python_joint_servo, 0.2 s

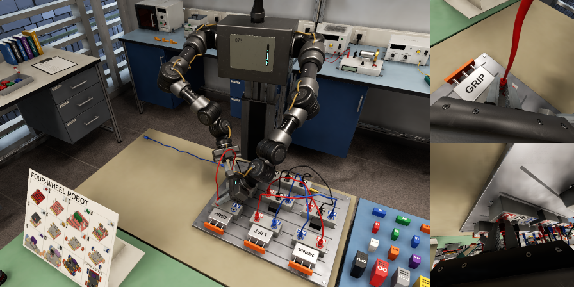R joints 84 6 -116 87 -26 -33 -58, 612 64 70, 57 42 -70, -60 80 0, 12. L joints 79 9 -116 36 -18 35 -105, 747 64 70, 27 -67 -69, -93 -37 -1, 13. Torso joints 812. Base. Camera 1432 354 940, -72 -31 -62, -37 93 -4
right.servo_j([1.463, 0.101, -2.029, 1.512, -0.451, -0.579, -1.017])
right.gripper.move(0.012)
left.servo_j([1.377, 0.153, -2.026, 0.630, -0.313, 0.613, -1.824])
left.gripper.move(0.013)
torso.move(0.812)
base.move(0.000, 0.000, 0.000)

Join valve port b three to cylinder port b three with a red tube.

right.servo_j([1.444, 0.081, -2.036, 1.446, -0.468, -0.516, -1.025])
right.gripper.move(0.000)
left.servo_j([1.331, 0.068, -2.080, 0.446, -0.314, 0.706, -1.814])
left.gripper.move(0.000)
torso.move(0.810)
